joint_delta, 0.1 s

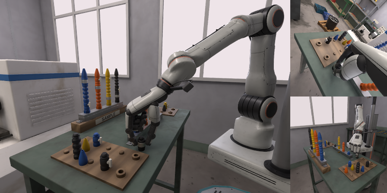R joints -68 1 120 -29 29 25, 280 506 856, 0 0 -100, 60 80 0, 9, tips 21 46 177, 22 91 179, 9 61 105, -14 57 94, -30 56 84. Torso joints 352. Base. Camera -70 804 1108, 73 -65 -20, -66 -75 1

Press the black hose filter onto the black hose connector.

R499500500499500501491t502511496i502489496m500500496r500500496l501501497 B500500500
